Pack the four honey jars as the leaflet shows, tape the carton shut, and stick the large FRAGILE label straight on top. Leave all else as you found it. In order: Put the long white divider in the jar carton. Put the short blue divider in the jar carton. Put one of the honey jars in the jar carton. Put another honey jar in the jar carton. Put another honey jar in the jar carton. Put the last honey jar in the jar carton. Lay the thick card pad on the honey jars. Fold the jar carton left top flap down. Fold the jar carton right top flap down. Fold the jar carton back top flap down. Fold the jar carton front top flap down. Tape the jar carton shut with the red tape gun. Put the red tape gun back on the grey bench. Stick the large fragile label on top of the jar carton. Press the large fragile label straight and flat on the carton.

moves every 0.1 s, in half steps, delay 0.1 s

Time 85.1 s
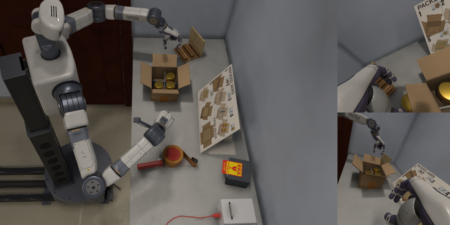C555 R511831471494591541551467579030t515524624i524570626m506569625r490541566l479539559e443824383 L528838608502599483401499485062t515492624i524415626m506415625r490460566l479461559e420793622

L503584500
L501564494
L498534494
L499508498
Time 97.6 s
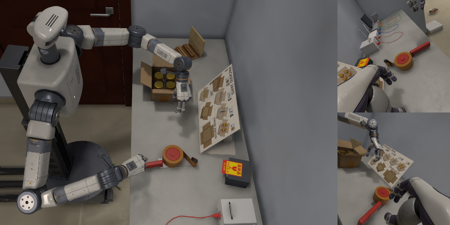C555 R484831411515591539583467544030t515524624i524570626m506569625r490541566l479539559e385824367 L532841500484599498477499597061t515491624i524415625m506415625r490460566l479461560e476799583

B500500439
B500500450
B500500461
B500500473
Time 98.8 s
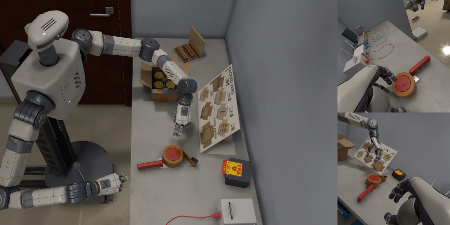C555 R465831392522591535591467527030t515524624i524570626m506569625r490541566l479539559e357824369 L530841469484599501497499600061t515491624i524415625m506415625r490460566l479461560e494799559

hold
L511498544500484497500t500493500i500508500m500507500
L522496587501470494500t500488500i500513500m500512500
L529494621501460494500t500488500i500512500m500512500
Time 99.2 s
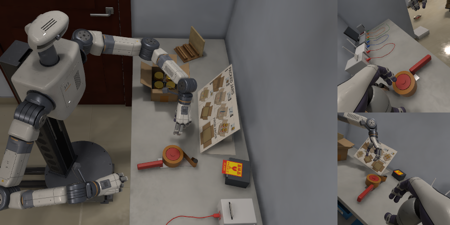C555 R465832391522591536591467527030t515524624i524570626m506569625r490541566l479539559e357824369 L533840476486599500487498599050t515486624i524421625m506421625r490460566l479461560e492799567

L527494621499460496500t500498500i500501500m500501500
L530494618501460494500t500489498i499505499m500504499r500500499l500500498e456480600
L529494614500460493500t500497500i500503500m500503500r500500501l501500500
L529494614500460493500
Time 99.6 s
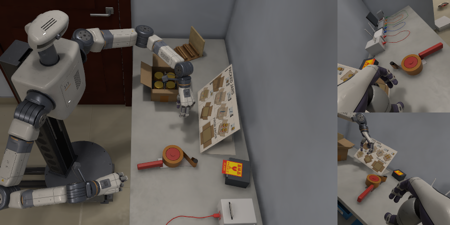C555 R465831392522591535591467527030t515524624i524570626m506569625r490541566l479539559e357824369 L538839496490599497464499593035t515477624i523427625m506426625r490460565l478461559e486798582

L529494617501460494500t500493499i500504500m500504499r500500499l501500500
L529494617501460494500t500501500i500499500m500499500r499500500l500500501
L530494616501460494500i500499500m500499500
L530496616503460493500r500500501
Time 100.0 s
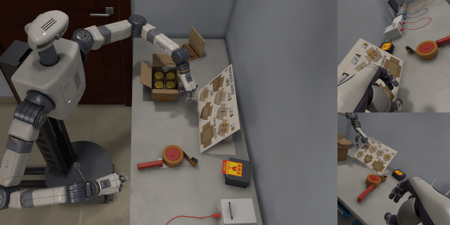C555 R465831392522591535591467527030t515524624i524570626m506569625r490541566l479539559e357824369 L544838522496600495438502578031t515475624i524429625m506429625r490460566l479461560e473793600

L529494614503460493500m500500501
L528494615501460494500
L529494617501460494500
L528496615501460494500
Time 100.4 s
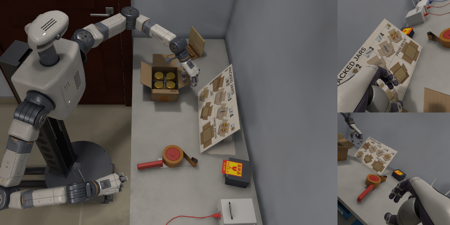C555 R465831392522591536591467527030t515524624i524570626m506569625r490541566l479539559e357824369 L549837541501600495421504561033t515477624i524429625m506429626r490460566l479461560e466789608

L529496614501460492500
L529494614501460492500
L529494614501460494500
L530494616501460494500
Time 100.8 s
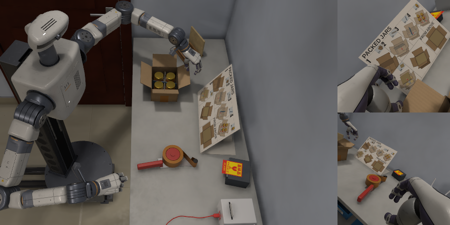C555 R465831392522591535591467527030t515524624i524570626m506569625r490541566l479539559e357824369 L555836564507600496408508538033t515477624i524429625m506429626r490460566l479461560e458785614

L530496616501460494500
L529494614503460493500
L529494614503460493500
L529494614503460493500e493490505
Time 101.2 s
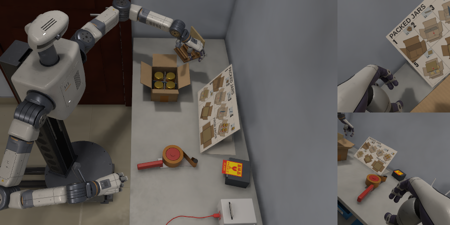C555 R465831392522591535591467527030t515524624i524570626m506569625r490541566l479539559e357824369 L561835586511599499401511512033t515477624i524429625m506429626r490460566l479461560e454783616

L530496616500460493500e498490501
L530494616500460493500e503496498
L529496614501460494500
L529494614503460493500
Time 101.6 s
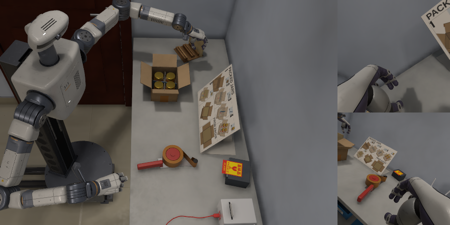C555 R465831392522591535591467527030t515524624i524570626m506569625r490541566l479539559e357824369 L567834608515599502402515486033t515477624i524429625m506429626r490460566l479461560e454781616

L530496611503460493500
L529498607503460493500
L529506600501460494500
L525528573502474496500
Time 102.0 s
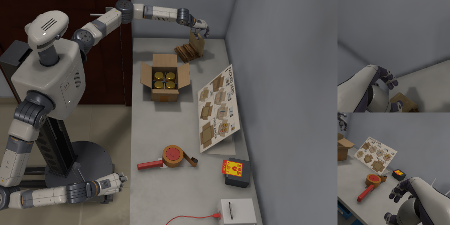C555 R465831392522591535591467527030t515524624i524570626m506569625r490541566l479539559e357824369 L573833630517598508410519461033t515477624i524429625m506429626r490460566l479461560e459784614

L520546542500488497500
L512540516
L505516504502500499500
hold
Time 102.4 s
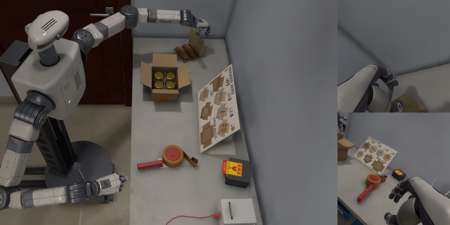C555 R465831392522591535591467527030t515524624i524570626m506569625r490541566l479539559e357824369 L576840638518598509414520453033t515477624i524429625m506429626r490460566l479461560e465788609

hold
hold
L504522502
L506542505
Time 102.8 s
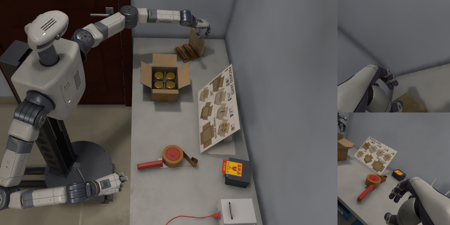C555 R465831392522591535591467527030t515524624i524570626m506569625r490541566l479539559e357824369 L576840638518598510414521453033t515477624i524429625m506429626r490460566l479461560e465789608

L508554504
L508548504
L510544503
L508540504
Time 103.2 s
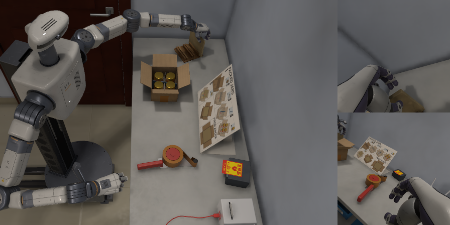C555 R465831392522591535591467527030t515524624i524570626m506569625r490541566l479539559e357824369 L578849639518598510414521453033t515477624i524429625m506429626r490460566l479461560e468792606

L505528504
L501512502
hold
hold
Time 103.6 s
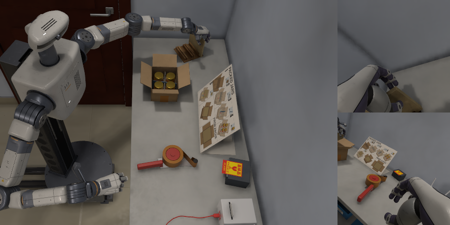C555 R465831392522591535591467527030t515524624i524570626m506569625r490541566l479539559e357824369 L579854640518598510414521453033t515477624i524429625m506429626r490460566l479461560e471795602

hold
Lt500496500i500504500m500506499
hold
Lt500496500m500505500
Lt500497500i500504500m500504500
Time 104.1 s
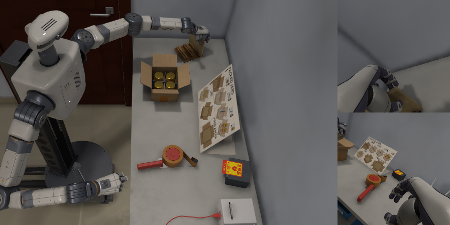C555 R465831392522591535591467527030t515524624i524570626m506569625r490541566l479539559e357824369 L578854640518598510414521453027t515475624i524432625m506433625r490460566l479461560e471795602

Lt500497500i500504500m500504500
Lt500497500i500504500m500505500
Lt500497500i500504500m500505500
Lt500496500i500504500m500504500
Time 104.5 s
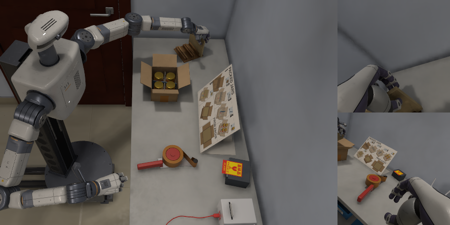C555 R465831392522591535591467527030t515524624i524570626m506569625r490541566l479539559e357824369 L578854640518598510414521453019t515471624i524436625m506438625r490460566l479461560e471795602

Li500504500m500505500
Lt499502500i500504500m500505500
Li500504500m500505500
Li500504500m500505500
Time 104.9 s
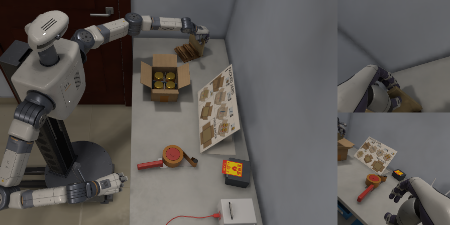C555 R465831392522591535591467527030t515524624i524570626m506569625r490541566l479539559e357824369 L578854640518598510414521453011t515468624i524441625m506444625r490460566l479461560e471795602

Lt500501500i500504500m500504500
Li500505500
Li500505500m500501500
Lt501493499i499502499m500503498l500500499
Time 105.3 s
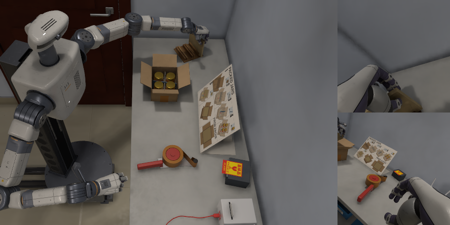C555 R465831392522591535591467527030t515524624i524570626m506569625r490541566l479539559e357824369 L578854640518598510414521453010t515472624i524446625m506448626r490460566l479461560e471795602

Lt502482495i498505497m499508496r500500497l500500498
Lt503471489i497510494m498513492l501500497
L500492500t503470488i497512494m498515491r500500497
L502476499t503471488i497513494m497516491r500500497l501500497
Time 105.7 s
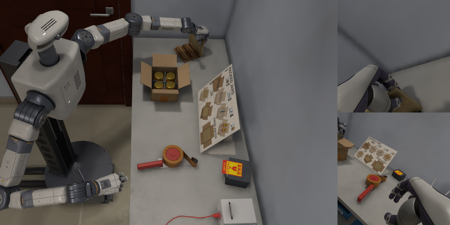C555 R465831392522591535591467527030t515524624i524570626m506569625r490541566l479539559e357824369 L578854640518598510414521453005t515468624i523448624m507449625r490460564l479461558e471795602

L502460499m496516491r500500497
L500454497r500500497l500500498
L493454493500500503500r500500497l500500498
L487452482499502506500
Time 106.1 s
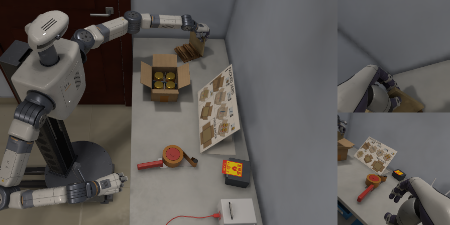C555 R465831392522591535591467527030t515524624i524570626m506569625r490541566l479539559e357824369 L579848639518598510414521453004t515468624i522448624m506449626r490460561l479461555e469792604

L479448463497506510500r500499497l500499498
L468444441494510516500
L457440425493512522500e474462528
L454440417493512525500t502471488r499499498l500499498
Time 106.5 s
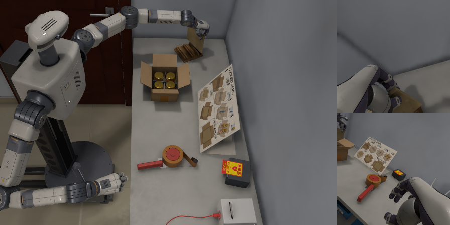C555 R465831392522591535591467527030t515524624i524570626m506569625r490541566l479539559e357824369 L575838633513599508411515456004t516468624i522448624m506450625r491459558l479460553e465788609

L453440416493512525500
L453440416493514525500
L452440414493514525500t501471488r500498499l500499499
L452442414492514527500
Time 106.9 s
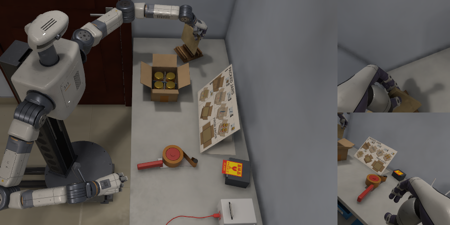C555 R465831392522591535591467527030t515524624i524570626m506569625r490541566l479539559e357824369 L565826617498600503407499463004t516468624i522448624m506450625r490458556l478459551e460782613

L452446411492514527500
L451454410492514527500
L451466407491512526500
L450476408493512525500
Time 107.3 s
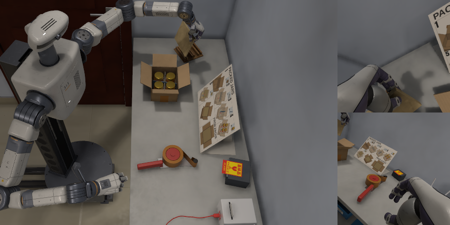C555 R465831392522591535591467527030t515524624i524570626m506569625r490541566l479539559e357824369 L555816600481598500406482472004t515468624i522448624m506450625r490457555l478458550e461780612

L447488405493514525500
L447498400491514526500t500471488i499512495e520500486
L447506400491512526500e521498485
L447512400494512526500
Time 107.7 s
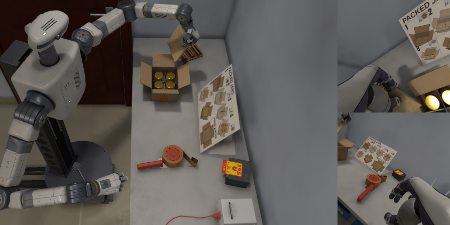C555 R465831392522591535591467527030t515524624i524570626m506569625r490541566l479539559e357824369 L544812582466594498408466481004t515468624i522448624m506450625r490457555l478458550e464780610

L446518399494514526500i497510496
L444518400493514525500
L445520402491512526500
L450522408493512525500
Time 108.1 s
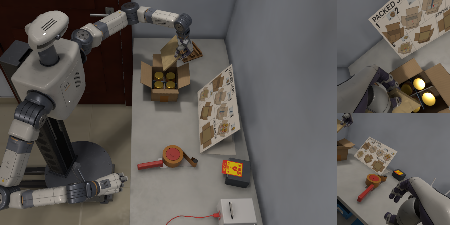C555 R465831392522591535591467527030t515524624i524570626m506569625r490541566l479539559e357824369 L532815563450587498414451491004t514468624i523449625m506450625r490457555l478458550e469781607

L461536427495510521500
L475552454
L488550479498502504500
L495530496
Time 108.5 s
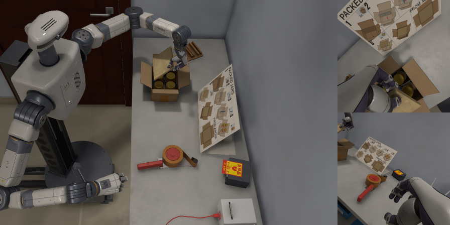C555 R465831391522591535591467527030t515524624i524570626m506569625r490541566l479539559e357824369 L524821548440580499420440498004t514468624i523449625m506450625r490457555l478458550e473785603

hold
hold
hold
L504518499497502502500
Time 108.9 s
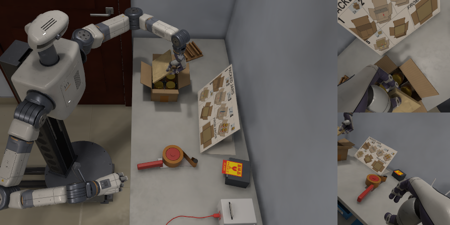C555 R465831392522591535591467527030t515524624i524570626m506569625r490541566l479539559e357824369 L523825548439580499420439498004t514468624i523449625m506450625r490457555l478458550e472786603

L508536501496506505500
L508554501497506510500
L511556502498502511500
L512558499498500514500e513514484
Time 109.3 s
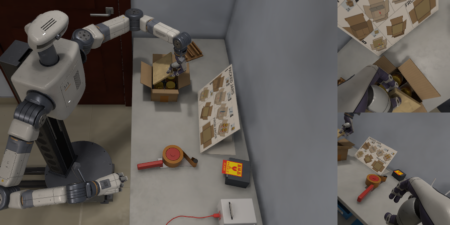C555 R465831392522591535591467527030t515524624i524570626m506569625r490541566l479539559e357824369 L524831548437578499422437502004t514468624i523449625m506450625r490457555l478458550e473788602

L512554499499500516500
L514548500500500517500
L516542501501500522500
L517536500499500523500
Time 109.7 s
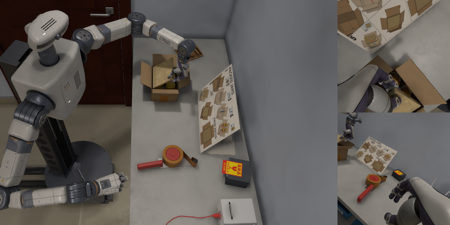C555 R465831392522591535591467527030t515524624i524570626m506569625r490541566l479539559e357824369 L526841548429570498429429502004t514468624i523449625m506450625r490457555l478458550e476791598

L514530500499500523500
L510518500500500514500
hold
hold
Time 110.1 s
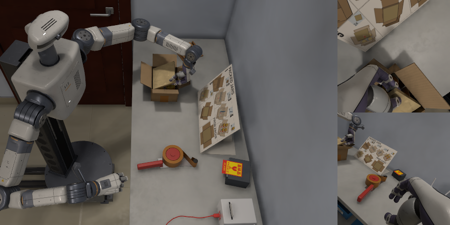C555 R465831392522591535591467527030t515524624i524570626m506569625r490541566l479539559e357824369 L529846548420559498441420503004t514468624i523449625m506450625r490457555l478458550e481794590

hold
hold
Lt500484495i499505498m500508496
Lt501500500i500501500m500501500
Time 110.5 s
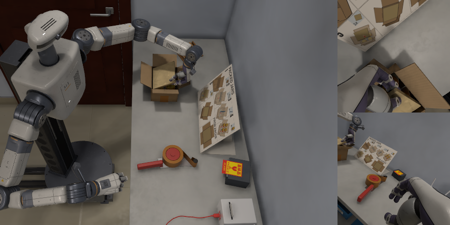C555 R465831392522591535591467527030t515524624i524570626m506569625r490541566l479539559e357824369 L529846548420560498440420502004t514468624i523449625m506450625r490457555l478458550e481794590

Lt500502500i500498500m500498500
Lt500504500i500496500m499496500
Lt500508499i501487500m500484499r500501502l500501501
Lt500513500i500485500m499481499r500504504l501502505
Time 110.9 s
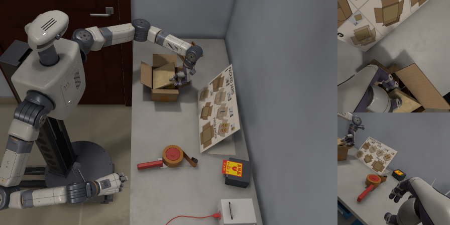C555 R465831392522591535591467527030t515524624i524570626m506569625r490541566l479539559e357824369 L529846548420560498440420502011t515472624i523446625m506446626r490457555l478458550e481794590

Lt500507500i500485500m500484499r500501505l500502504
Lt500501500m500492500r500501503l501502504
Lr500500506l500501504
Lm501497501l501500504
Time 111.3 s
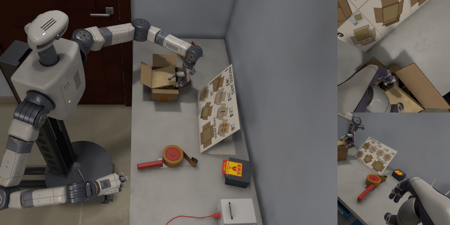C555 R465831392522591535591467527030t515524624i524570626m506569625r490541566l479539559e357824369 L529846548420560498440420502035t515481624i523430625m506430625r490459560l478460555e481794590

R518514505497496502500 L502502499499500496500t500498501
R546538514489490505500 L500504500501500487500m501497501r500500502
R572558518483484507500 L500506500501500480500l500500501
R582566523480480507500 L500508500500500476500
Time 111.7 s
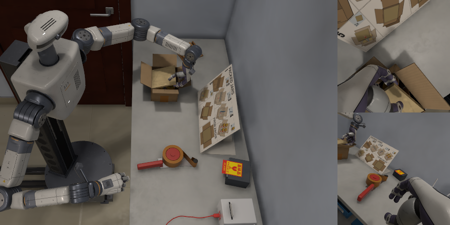C555 R470836393519593532590470532030t515524624i524570626m506569625r490541566l479539559e365824366 L529847548423564498436423502034t515478625i523429625m507428626r490460565l479460559e479794593

R581566524480480507500 L500506500499500474500m500499500
R582568526479480508500 L498506501499500474500
R579566522479482508500 L498506501500500476500
R579566522477480506500 L497508502500500476500m499500500
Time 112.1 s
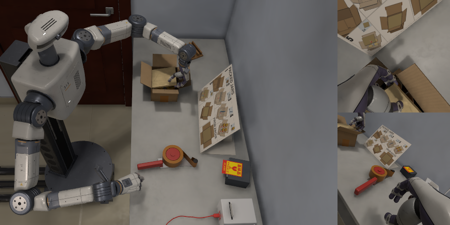C555 R484847397511597523586479546030t515524624i524570626m506569625r490541566l479539559e380827367 L529848548434575498425434502034t515477625i523429625m507427626r490460566l478461559e475793598

R581568524479480505500 L498506501502500474500
R579566525480482507500 L498504501502500474500m499501499
R579568525480482507500 L501498502501500480500
R579566522479482508500 L506490501499500488500
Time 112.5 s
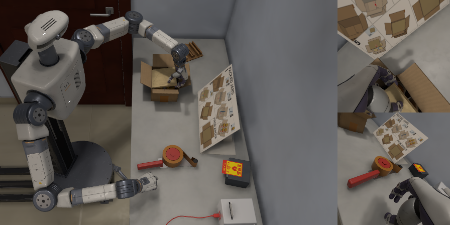C555 R499861401504599511580490559030t515524624i524570626m506569625r490541566l479539559e400831373 L529850548447585499415447502034t515477625i523429625m506428625r490460566l478461559e470792603

R564554518482484505500 L510482500
R537528511 L512476499
L512470499500500500500
L512460499
